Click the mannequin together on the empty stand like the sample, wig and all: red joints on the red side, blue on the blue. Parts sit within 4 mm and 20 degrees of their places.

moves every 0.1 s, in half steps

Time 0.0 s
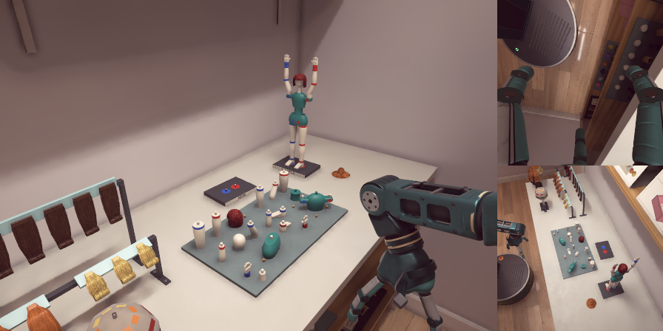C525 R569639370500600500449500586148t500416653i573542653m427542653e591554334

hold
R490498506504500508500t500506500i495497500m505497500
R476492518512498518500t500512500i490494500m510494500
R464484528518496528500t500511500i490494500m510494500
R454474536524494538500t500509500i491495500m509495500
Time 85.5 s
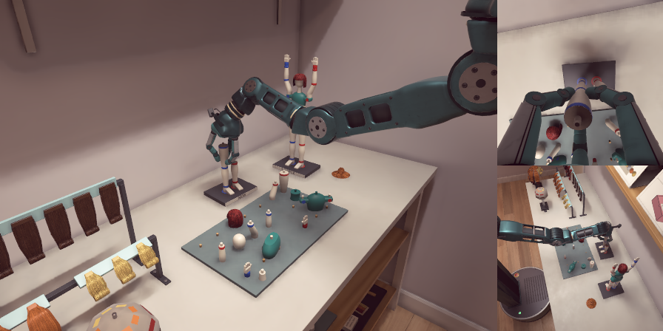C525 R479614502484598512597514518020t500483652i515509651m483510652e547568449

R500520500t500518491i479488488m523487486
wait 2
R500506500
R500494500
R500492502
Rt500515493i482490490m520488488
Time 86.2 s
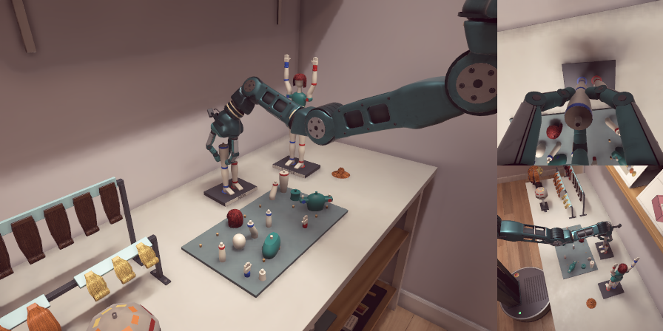C525 R479614502485598511597513518020t500483652i515509651m483510652e547569449

Rt500516492i480489489m522487487
Ri480488488m522487486
Rt500513494i484491491m517490490
R500494500t500504498i495497497m506496497
Rt500499500i501500500m499500500
Rt500499500i501501500
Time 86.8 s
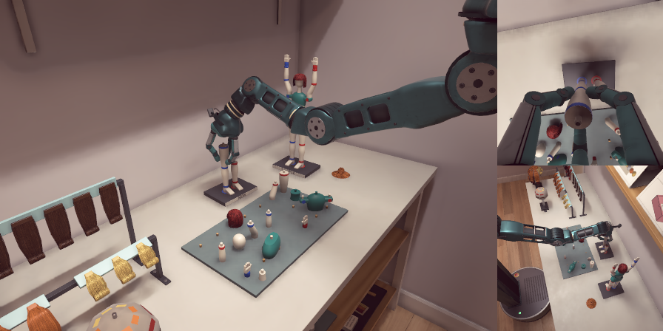C525 R479613502485598512597513518023t500481652i517510652m481511653e547568449

Rt500498500i501501500m499501500
Rt500498500i502501500m499501500
Rt500494500i505503500m496502500
Rt500491500i508505500m492505499
Rt500492500m494504499
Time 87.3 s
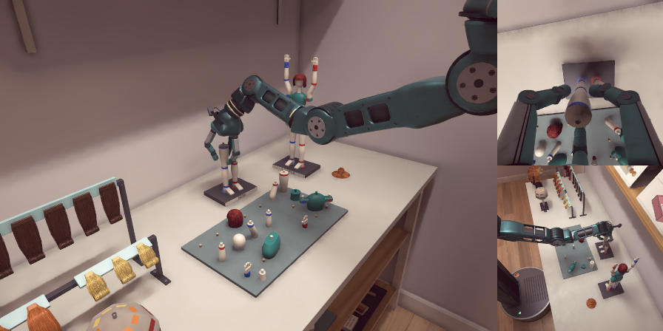C525 R479613502484598512597513518038t500473652i523513652m476514652e547568449

Rm496502500
Rt500498500
hold
R500498500
R500486500
R500472500
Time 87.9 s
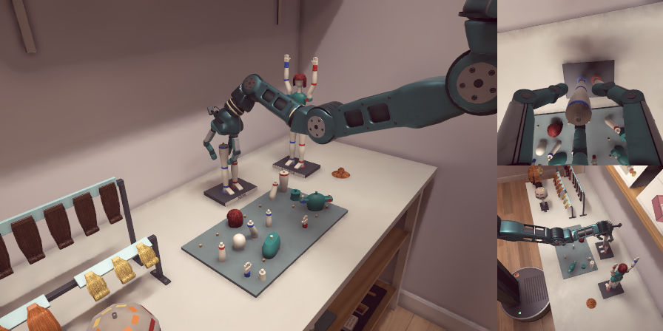C525 R479611502485598512597513518044t500470652i526515652m473515652e547568449

R500458500
R500448500
R500438500
R502434500
R512440508500506498500i501500500
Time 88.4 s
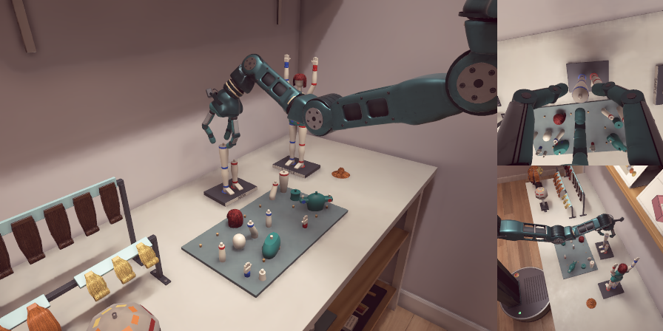C525 R479596502484598512597513518044t500470652i526515652m473515652e546563451

R528454516500514498500
R540470520502522496500
R550490518502526494500
R554508512502528494500
R556520506502528492500
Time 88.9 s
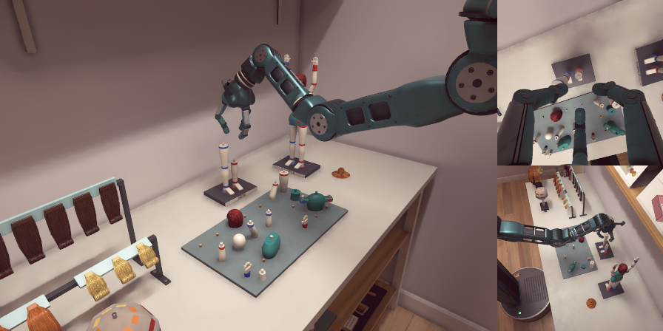C525 R491593506491598516600509497044t500470652i526515652m473515652e549567451

R558528500500528492500
R560532498498528496500
R562536496498526498500
R564536496498526500500
R564538494496528500500
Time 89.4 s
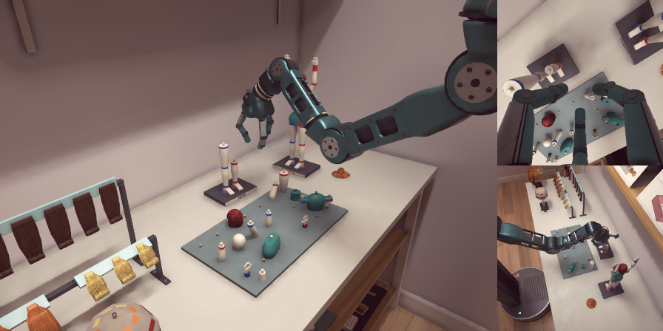C525 R507601505497599516596507473044t500470652i526515652m473515652e557581447

R562538494496528502500
R562538492496526504500
R560540492498524504500
R554542492498524504500
R546542492498522502500
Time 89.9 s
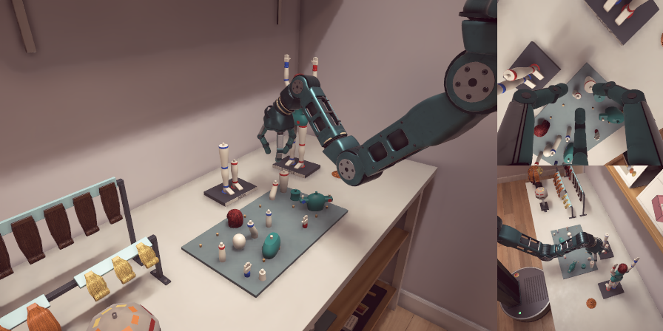C525 R522612503497599514587510451044t500470652i526515652m473515652e567593441

R536542494498516502500
R524540496500510502500
R512536498
R504532500
R500520500
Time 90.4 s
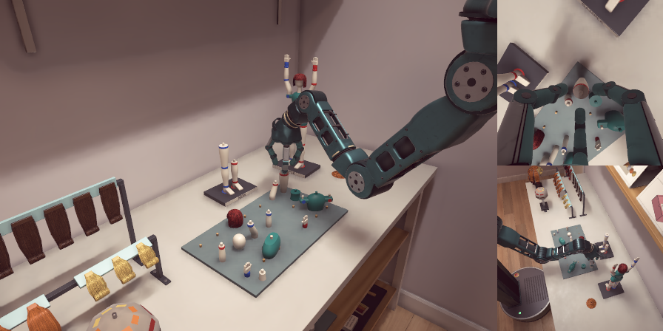C525 R527621502497599514583510446044t500470652i526515652m473515652e572599435

hold
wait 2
R500510500
R502520500
R502534498
R500544500
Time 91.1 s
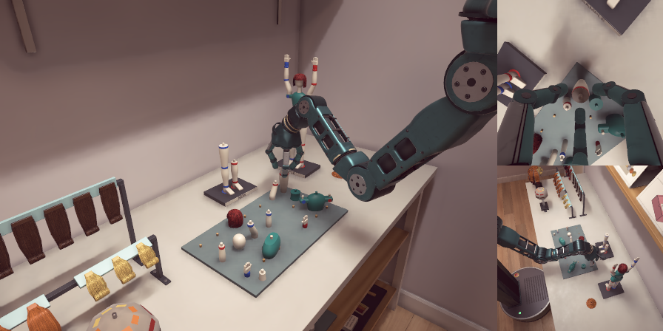C525 R527625502497599514583510446044t500470652i526515652m473515652e573600434

R500552500
R500552500
R500542498
R500528500
R500520500
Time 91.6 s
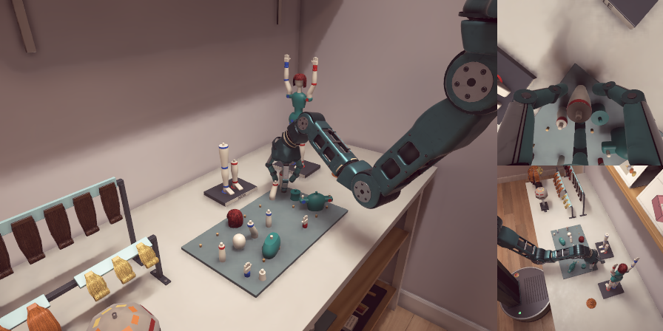C525 R527637502497599514583510446044t500470652i526515652m473515652e574603430

R500516500
R500510500
hold
hold
hold
Rt500505500i496498500m505497500
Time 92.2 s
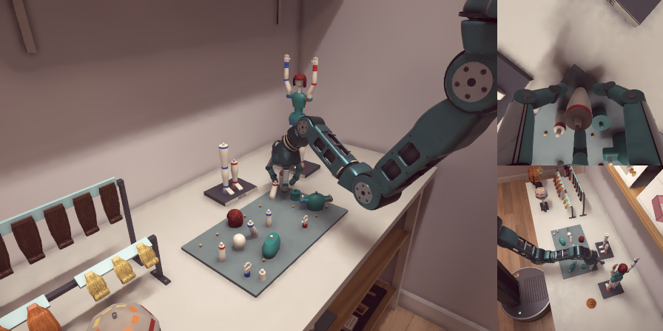C525 R527639502497599514583510446044t500470652i526515652m473515652e575603430

Rt500511500i491495500m510494500
Rt500512500i490494500m510494500
Rt500505500i493496500m506496500
Rt500506498i492496497m508495497
Rt500511494i486492492m515491491
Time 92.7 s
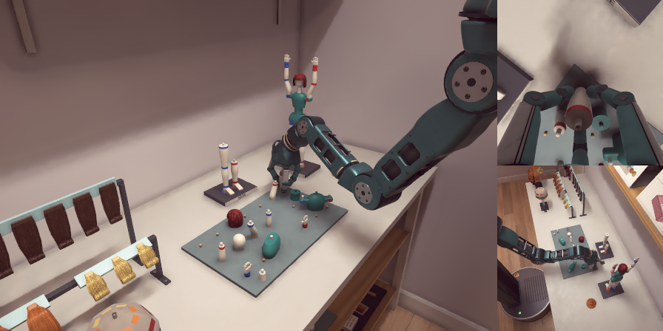C525 R527639502497599514583510446022t500481652i517510652m483510653e575603430

Rt500515493i483490490m519489489
hold
R500490500
R500476500
R500460500
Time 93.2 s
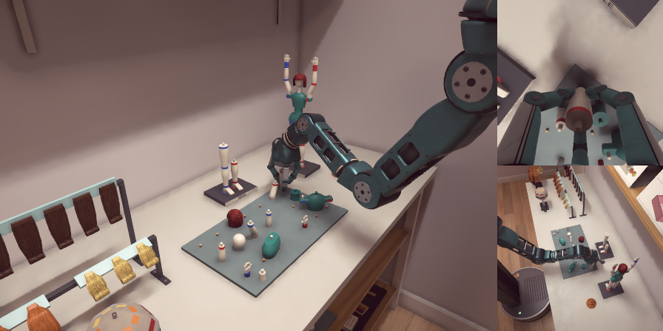C525 R527636502497599514583510446020t500482651i516509651m484509652e574603430

R500450502500500498500
R494444506500498498500t500515492i481489489m521488487
R482442512498494498500t500517491i479488487m523486485
R470446514498492498500t500519489i477486484m525485482
R458452516498492498500m525485483
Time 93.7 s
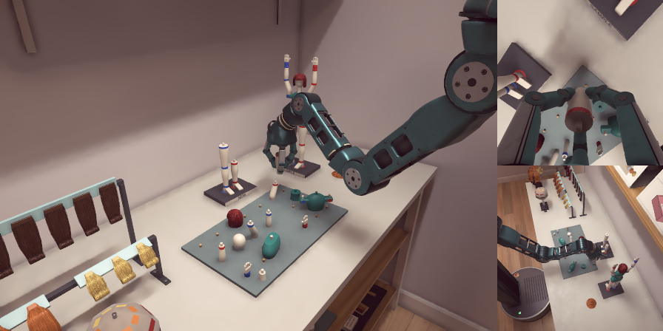C525 R523622505498599513586509449019t500483651i515509651m484509651e570597437

R448456514498490500500m525485483
R442458514498490500500t500519490i477487485
R440460514500490500500
R438462512500490500500
R440464510500492502500
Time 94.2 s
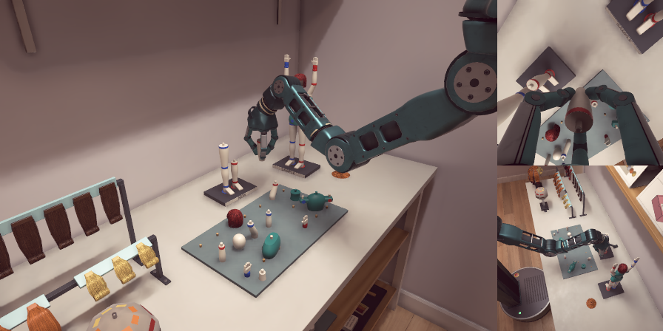C525 R508612508497599511590507457019t500483651i515509651m484509651e560585445

R440464510500492502500
R440464508500492502500
R442468506500492500500
R444474502500492500500
R450484500502492502500
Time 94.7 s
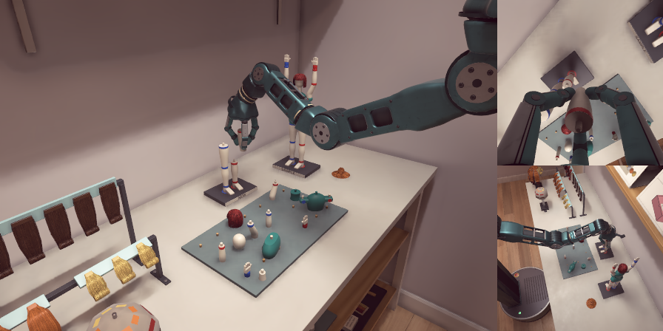C525 R492604510496599511593508463019t500483651i515509651m484509651e551572449

R456496498502494502500
R466510494500496502500
R478520494
R490530496
R498524500
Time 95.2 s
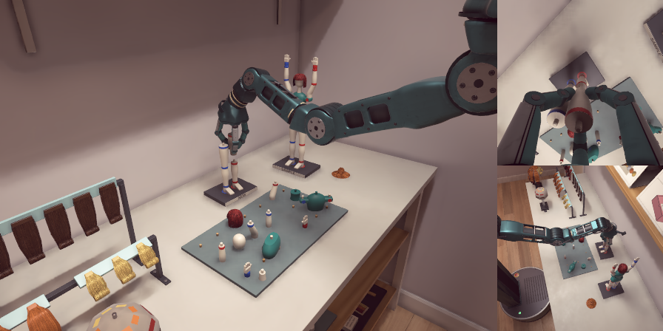C525 R486608509495599511594508466019t500483651i515509651m484509651e547569449

R502514500
R502502500
hold
hold
R500506502498498500500
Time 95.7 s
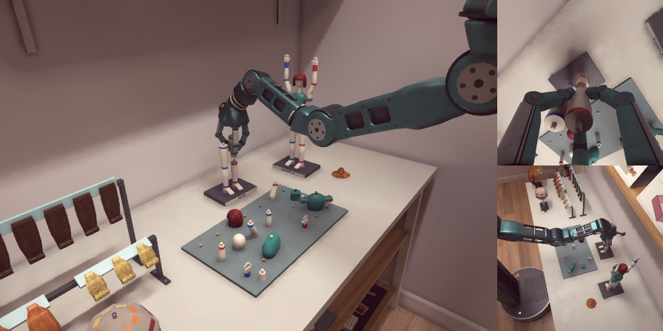C525 R486609509495599511594509466019t500483651i515509651m484509651e547569448

R500510502496498498500
R500510502496500498500
R500510500
R500508500
R500508500
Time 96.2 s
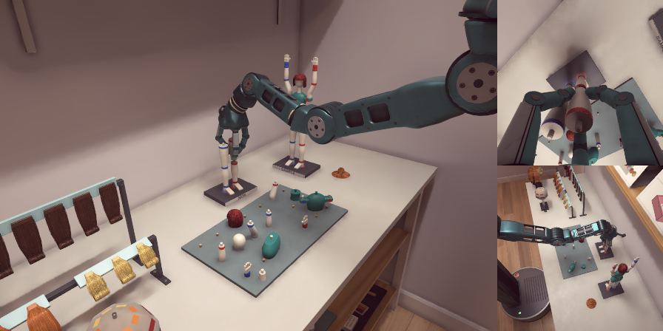C525 R486612509496600509594507466019t500483651i515509651m484509651e547568449

R500508500
R500508500
hold
hold
hold
R500508500m525484483
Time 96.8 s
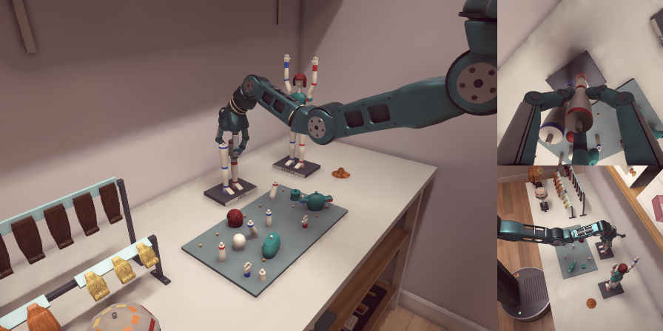C525 R486613509496600509594507466019t500483651i515509651m484509651e547568449

R500516500
R500518500
R502520500
Ri478487486m525484483
R500520500i478487486m525484483
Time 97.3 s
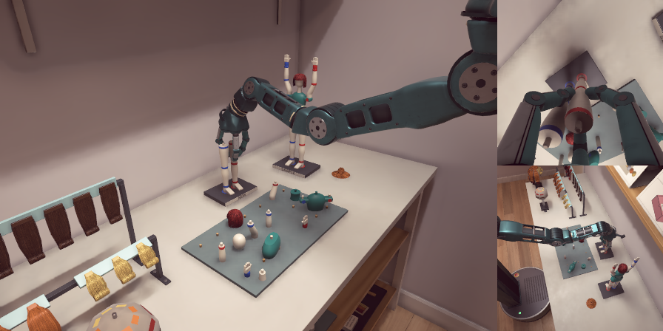C525 R486614509495599509594508466019t500483651i515509650m484509651e548569449

R500518500i478487486m525484483
Ri478487486m525484483
R500516500i478487486m525484483
R500506500i478487486m525484483
R500494500i478487486m525484483
R500492500i478487486m525484483
Rm525484483
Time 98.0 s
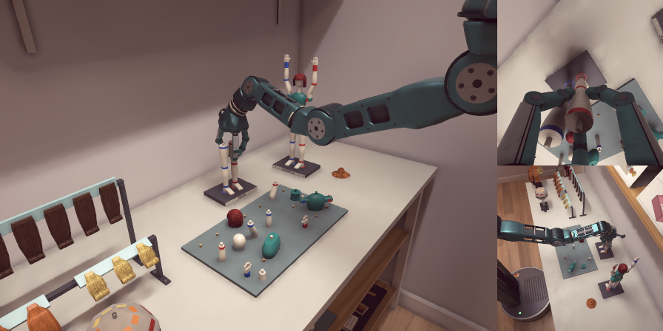C525 R486614509496600508594507466019t500483651i515509651m484509651e547569449

Rm525484483
Rm525484483
Rt500514493i483490490m519487488
Rt500505498i494496497m507495497
Rt500499500i501500500m499500500
Rt500499500
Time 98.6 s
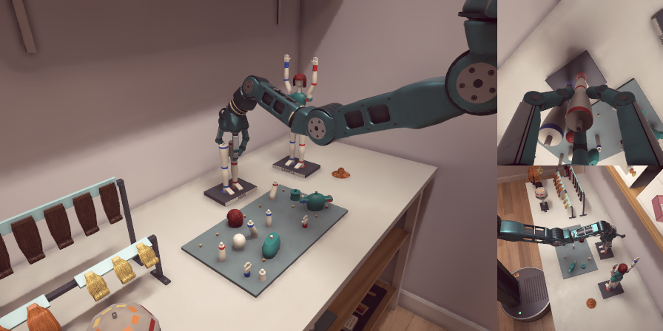C525 R486614509496600509594507466023t500481652i517510651m482510652e547569449

Rt500499499i501501499m499501499
Rt500498499i501501499m499501499
Rt500494500i505503500m496503500
Rt500487501i511506501m489506500
Rt500483501i515509501m486508500
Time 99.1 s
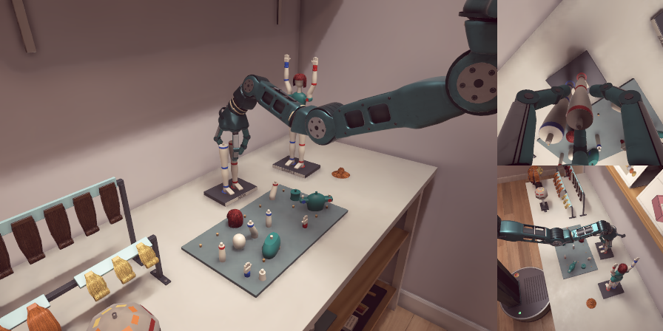C525 R486613509495600509594507466040t500471652i524514652m475514652e547569449

Rt500484501i514508501m486508500
hold
hold
hold
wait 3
R500498500
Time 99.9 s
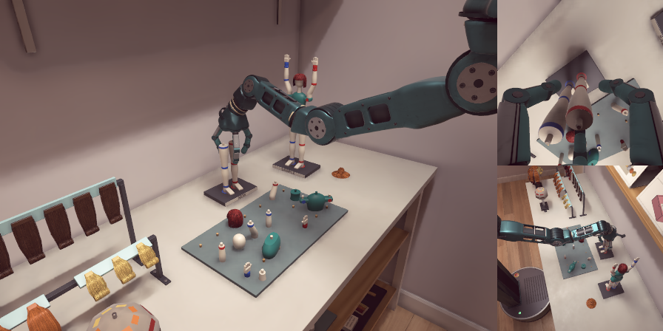C525 R486613509495600509594507466066t500458652i536521652m464521652e547569449

R500490500e500490502
R500478500e500478502
R500466500e500466500
R500458500e500458500
R500448500e500454502
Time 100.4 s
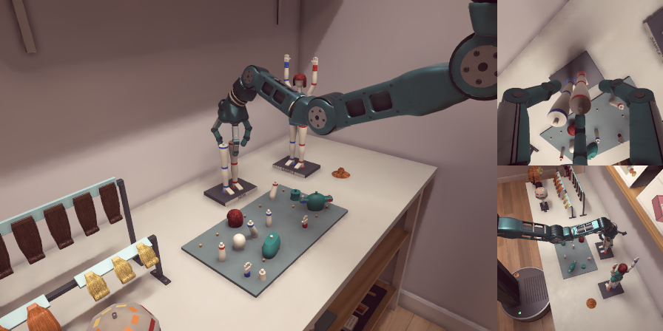C525 R486605509495600509594507466066t500458652i536521652m464521652e547562449

R500446500e500454502
R500452500e500456502
R500456500e500456500
R500458500e500456500
R500456500e500456500
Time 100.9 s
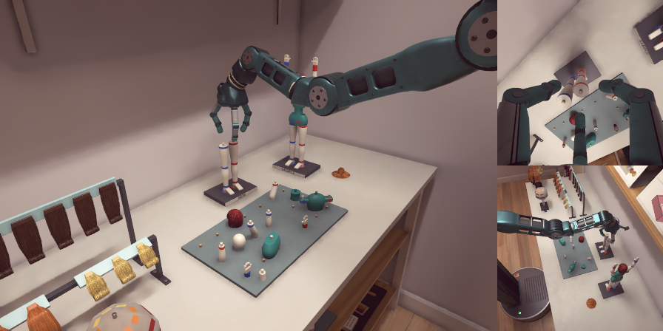C525 R486593509496600509594507466066t500458652i536521652m464521652e547551449

R500458500e500458500
R500458500e500458500
R500460500e500458500
R500458500e500458500
R500458500e500458500
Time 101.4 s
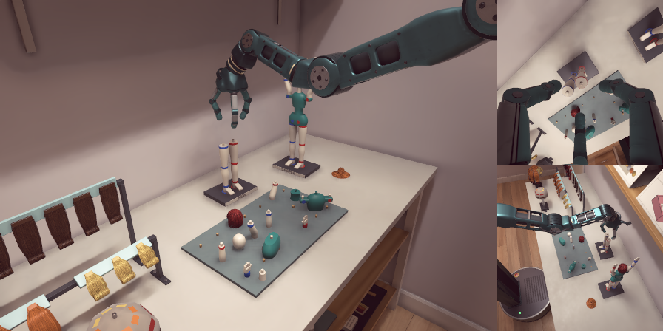C525 R486582509496600509594507466066t500458652i536521652m464521652e547540449

R500456500e500458500
R500458500e500458500
R500458500e500458500
R500458500e500458500
R500458500e500458500
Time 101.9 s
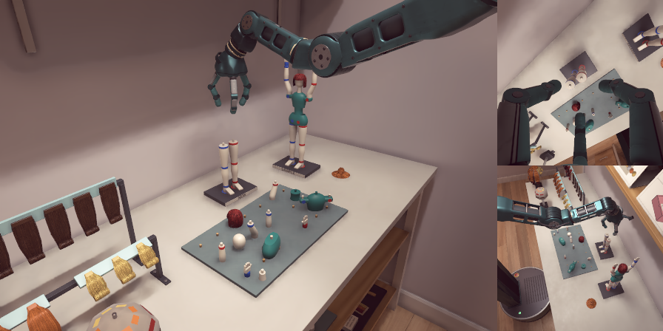C525 R486572509495600509594507466066t500458652i536521652m464521652e547528449

R500460500e500458500
R500464500e502460500
R500472500e502462498
R500484500e502474500
hold
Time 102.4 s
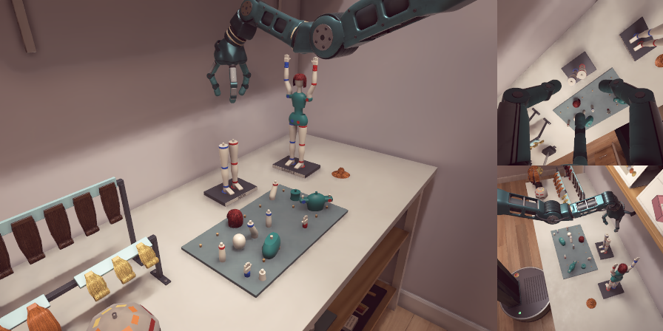C525 R486564509495600509594507466066t500458652i536521652m464521652e547519449

hold
R500498500
hold
hold
R504506488498492498500
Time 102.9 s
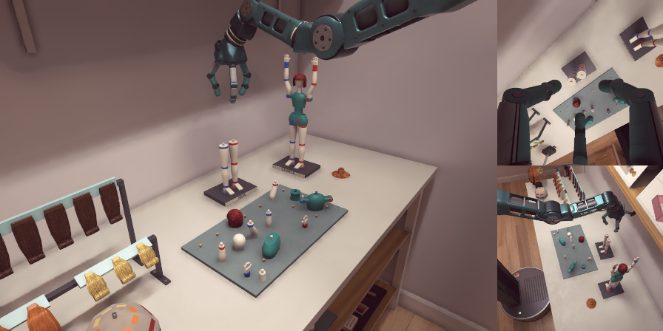C525 R486564509496600509594507466066t500458652i536521652m464521652e547519449

R510516476496484494500
R514526466494478490500
R514532460494474490500
R516538452494468488500
R520542446494466486500
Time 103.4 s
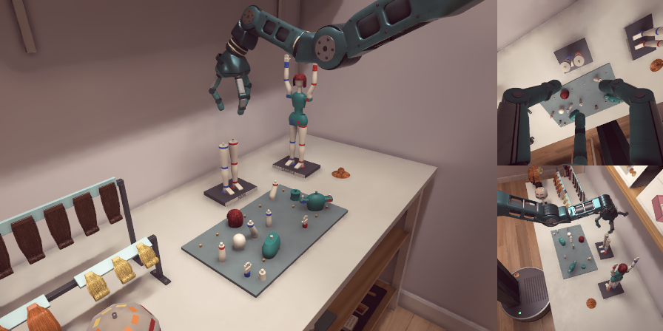C525 R490572499503600504599497489066t500458652i536521652m464521652e549524446

R522542444492464486500
R522544442492462488500
R522544442492462488500
R524544442492462488500
R524542444492464490500
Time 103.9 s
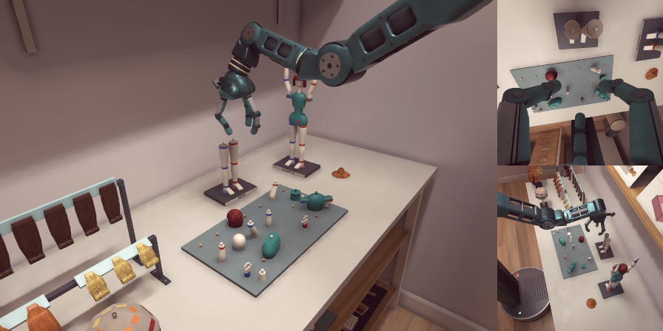C525 R496583484514599500596487523066t500458652i536521652m464521652e550532441

R524544442492464490500
R524544442492462490500
R524544442492462492500
R524544442492462492500
R524544440490462492500
